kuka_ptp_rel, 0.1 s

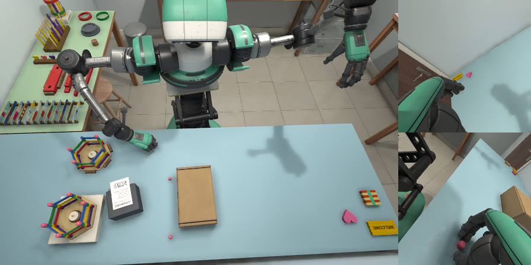R joints 99 104 -107 131 111 -54 -62, 320 -280 15, -1 0 -100, 23 97 -1, 24, tips 15 27 125, 24 67 126, 7 66 126, -10 40 66, -21 39 59. L joints 111 93 -45 105 96 -106 13, 359 458 400, 1 0 -100, -100 0 -1, 96, tips 15 12 123, 21 -106 124, 4 -106 125, -13 -107 122, -28 -104 102. Torso joints 193. Base. Camera 780 -130 912, -47 11 -88, 20 98 1

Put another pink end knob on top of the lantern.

R: GRIP(12.2)
